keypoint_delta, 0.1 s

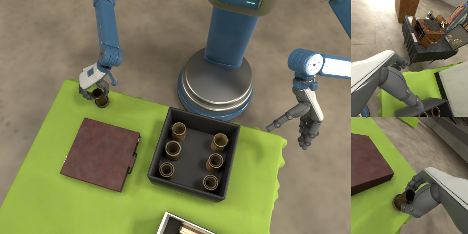R -394 1204 600, 1 100 -6, -98 0 -21, 47, tips 23 31 176, 33 98 178, 9 99 178, -14 61 79, -31 59 72. L 418 940 296, -48 66 -58, -88 -38 29, 136, tips 21 16 175, 30 -148 177, 6 -149 178, -18 -150 173, -40 -147 146. Camera 1298, 0 93 37, 100 0 0

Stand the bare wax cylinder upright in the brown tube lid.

R500500500494500499506501502t500501500i500500500m500500500r500500500l501500500 L500500500500499500500500500t500500500i500500500m500500500
